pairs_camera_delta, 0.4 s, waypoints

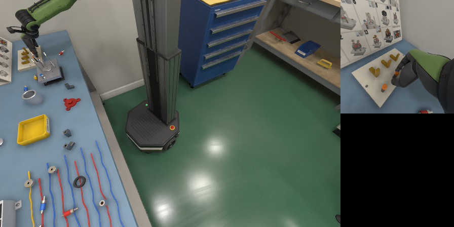R -810 -362 845, -18 70 69, -78 -53 33, 13, tips 15 27 125, 15 66 126, 6 44 74, -10 40 66. Base. Camera 1417, 2 -55 -83

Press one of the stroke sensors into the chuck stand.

position x=+0 y=+0 z=+0 grip=-13 thumb thumb_x=-1 thumb_y=+9 thumb_z=-1 index index_x=+2 index_y=-13 index_z=+0 middle middle_x=+0 middle_y=+0 middle_z=+0 ring ring_x=+0 ring_y=+0 ring_z=-1 | base forward=+0 left=+0 turn_left=+0.0
